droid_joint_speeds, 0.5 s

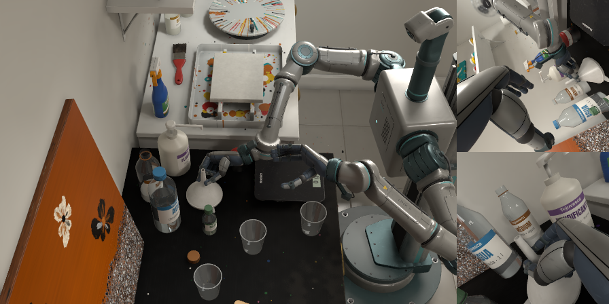R joints 101 12 68 83 3 60 -18, 708 125 39, 59 74 -33, 78 -62 1, 0, tips 15 38 121, 15 65 122, 6 34 82, -9 30 73, -17 31 64. L joints 130 101 79 137 -77 -42 -57, 498 238 199, 97 10 -24, -11 99 -1, 85, tips 15 2 122, 21 -97 121, 4 -98 123, -12 -98 120, -28 -97 101. Torso joints 583. Camera 706 1217 1448, -4 -65 -76, -100 9 -2

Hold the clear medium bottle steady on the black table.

[0.34, 0.33, 0.08, 0.49, 0.24, 0.17, -0.22, 1.00, 0.000, 0.000, 0.000, 0.000, 0.000, 0.000, 0.000, -0.002, -0.011, 0.001, -0.003, -0.010, -0.001, -0.002, -0.008, -0.11, -0.21, -0.15, -0.09, -0.38, 0.26, 0.14, 0.09, 0.000, 0.000, 0.000, 0.000, 0.000, 0.000, 0.000, 0.000, 0.000, 0.000, 0.000, 0.000, 0.000, 0.000, 0.000, 0.001]
